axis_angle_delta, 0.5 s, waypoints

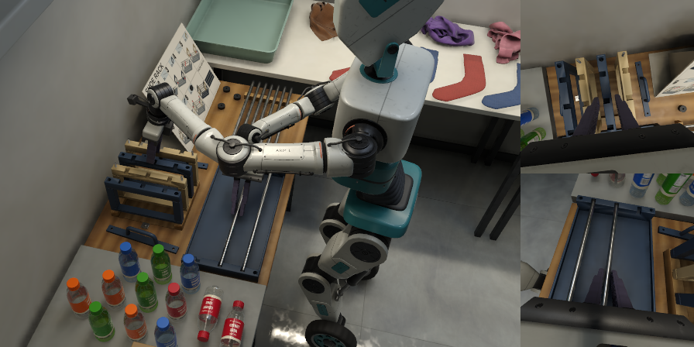R 383 209 753, -8 51 -85, 99 16 1, 18. L 667 225 916, 19 2 -98, 15 -99 1, 37. Base. Camera -27 1222 2174, 21 -63 -75, -93 -37 4

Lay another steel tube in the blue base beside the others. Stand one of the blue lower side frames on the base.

right position: 0.1 -5.0 3.2; rotation: -1.00 0.00 -0.03 0.1
left position: 0.0 0.0 0.0; rotation: -0.41 0.07 -0.91 0.6
base: 0.0 0.0 0.0
